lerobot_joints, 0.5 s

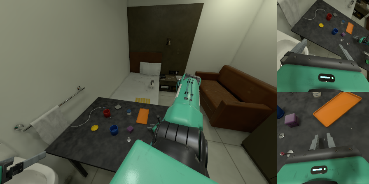R joints -14 94 -68 109 -60 -50 -20, 283 -616 37, 75 -19 -63, -26 -97 -2, 28. L joints 54 29 -48 124 -120 77 24, 531 -8 392, 36 -66 -66, -81 -58 13, 110. Torso joints 723. Base. Camera 98 -81 775, 42 -73 -53, -87 -50 0
{"right_j1.pos": -14.1, "right_j2.pos": 94.2, "right_j3.pos": -68.4, "right_j4.pos": 108.7, "right_j5.pos": -59.7, "right_j6.pos": -49.6, "right_j7.pos": -20.1, "right_grip.pos": 26, "left_j1.pos": 54.3, "left_j2.pos": 28.5, "left_j3.pos": -47.6, "left_j4.pos": 123.6, "left_j5.pos": -119.7, "left_j6.pos": 77.3, "left_j7.pos": 24.1, "left_grip.pos": 100, "t1.pos": 722.7, "forward.pos": 0.0, "left.pos": 0.0, "turn_left.pos": 0.0}

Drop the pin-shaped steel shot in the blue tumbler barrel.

{"right_j1.pos": -14.0, "right_j2.pos": 92.2, "right_j3.pos": -68.1, "right_j4.pos": 106.6, "right_j5.pos": -60.3, "right_j6.pos": -48.5, "right_j7.pos": -19.9, "right_grip.pos": 26, "left_j1.pos": 54.3, "left_j2.pos": 28.6, "left_j3.pos": -47.6, "left_j4.pos": 123.6, "left_j5.pos": -119.7, "left_j6.pos": 77.2, "left_j7.pos": 24.1, "left_grip.pos": 100, "t1.pos": 722.8, "forward.pos": 0.1, "left.pos": 0.0, "turn_left.pos": 0.0}
